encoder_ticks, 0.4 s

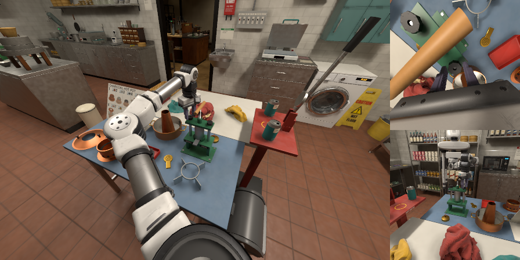R joints -48 101 84 73 81 99 108, 837 110 265, 1 0 -100, -72 70 0, 37. Torso joints 595. Base. Head 7 41. Camera 254 10 674, 75 9 -66, 12 -99 0
1506,3197,3002,2879,2974,3171,3273,37,595,0,0,2048,2128,2514

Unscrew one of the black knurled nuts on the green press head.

1506,3195,2999,2877,2975,3173,3347,17,595,0,0,2048,2128,2514
